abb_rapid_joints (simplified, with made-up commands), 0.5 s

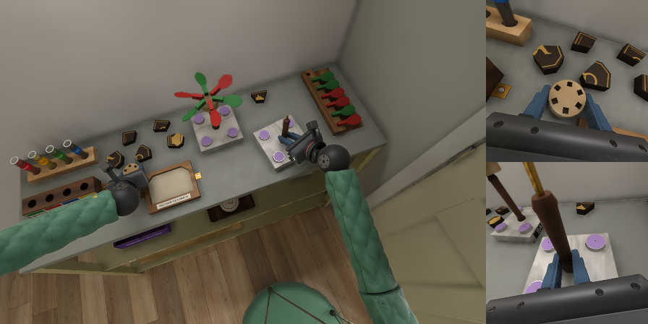R joints -2 -5 -15 102 25 -49 145, 719 54 916, 67 55 -50, 63 -77 0, 18. L joints 35 74 -83 107 -5 -49 -72, 627 580 879, 68 28 -68, 38 -93 0, 56. Torso joints 944. Base. Camera 280 160 1696, 41 4 -91, -2 -100 -5
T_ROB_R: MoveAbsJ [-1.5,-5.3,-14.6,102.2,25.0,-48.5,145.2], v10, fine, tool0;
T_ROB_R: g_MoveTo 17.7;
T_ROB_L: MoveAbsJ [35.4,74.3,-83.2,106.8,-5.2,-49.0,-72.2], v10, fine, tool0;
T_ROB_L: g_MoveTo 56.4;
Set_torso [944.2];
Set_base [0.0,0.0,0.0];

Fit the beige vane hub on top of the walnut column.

T_ROB_R: MoveAbsJ [-1.8,-5.2,-14.5,102.8,25.0,-48.8,145.2], v10, fine, tool0;
T_ROB_R: g_MoveTo 46.7;
T_ROB_L: MoveAbsJ [35.5,74.5,-83.1,107.1,-5.0,-49.1,-72.4], v10, fine, tool0;
T_ROB_L: g_MoveTo 47.6;
